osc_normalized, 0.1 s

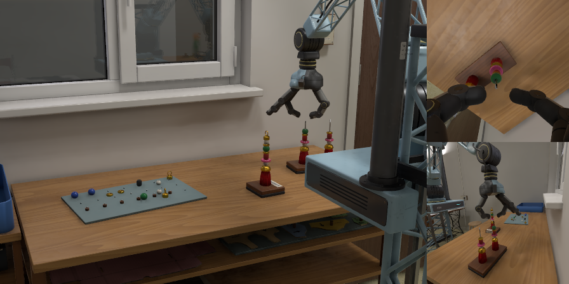R 757 -152 201, 0 1 -100, 74 67 1, 32, tips 0 -28 158, 30 125 157, 0 27 160, -30 123 158. Base. Camera -875 940 629, 88 -39 -26, -41 -91 0

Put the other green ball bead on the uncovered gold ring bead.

[-0.009, 0.087, 0.048, 0.000, -0.002, -0.030, 0.57, 0.000, 0.000, 0.000, 0.000, 0.000, 0.000, 0.000, 0.000, 0.000, 0.000, 0.000, 0.000, 0.000, 0.000, 0.000]
